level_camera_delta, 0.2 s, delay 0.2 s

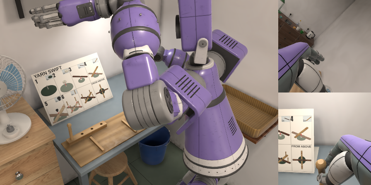R -52 817 1355, -50 83 -27, -48 0 88, 4, tips 15 32 124, 16 57 125, 7 45 63, -10 43 56. L -236 230 736, -76 20 62, 62 -6 78, 96, tips 15 12 123, 21 -106 124, 4 -106 125, -13 -107 122. Base. Camera 1014, 0 57 82, 100 0 0

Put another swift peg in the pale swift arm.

R562503582500515500496t501513496i502489496r500500500 L500500500 B500500500
